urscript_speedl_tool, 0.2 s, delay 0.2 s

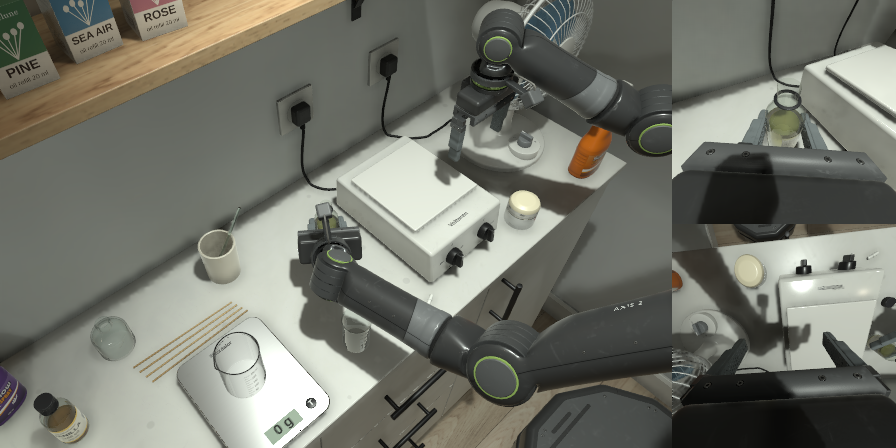R 250 677 762, 0 100 0, -75 0 -66, 110. L -30 816 674, -8 45 89, 100 0 9, 45. Camera 868, -1 77 64, 100 1 0

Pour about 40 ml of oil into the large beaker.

speedl(in_tool([0.000, 0.000, 0.000, 0.00, 0.00, 0.00]), a=5) # right
rq_move(0) # right
speedl(in_tool([0.088, -0.034, -0.119, 0.07, -0.07, 0.02]), a=5) # left
rq_move(177) # left
